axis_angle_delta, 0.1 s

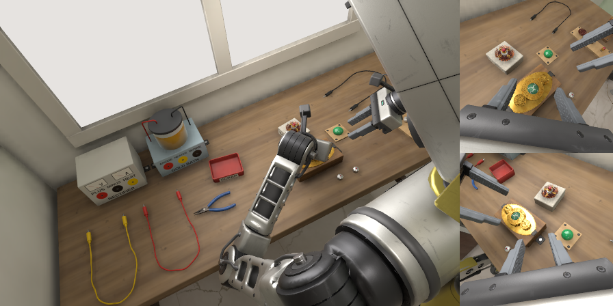R 369 -187 110, 45 49 -75, 74 -67 0, 44. L 388 -64 107, 36 -60 -72, -85 -52 1, 70. Base. Camera 4 308 737, 61 -20 -77, -49 -86 -16

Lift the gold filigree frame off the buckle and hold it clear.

left position: 0.4 -0.3 -1.1; rotation: -0.83 0.44 -0.35 0.1
base: 0.0 0.0 0.0
